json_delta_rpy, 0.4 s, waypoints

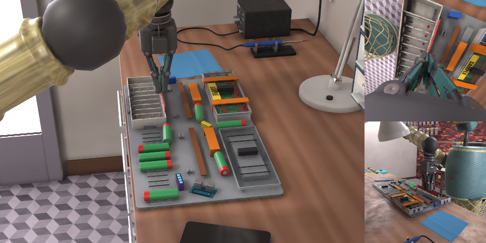R 631 225 72, 1 0 -100, 100 7 1, 3. Camera 618 -1033 713, 4 86 -51, 100 -6 -2

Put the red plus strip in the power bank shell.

{"arm": {"position": {"x": -2.8, "y": -0.4, "z": -2.2}, "rotation": {"roll": -0.1, "pitch": 0.2, "yaw": 0.0}, "grip": 0.00}}
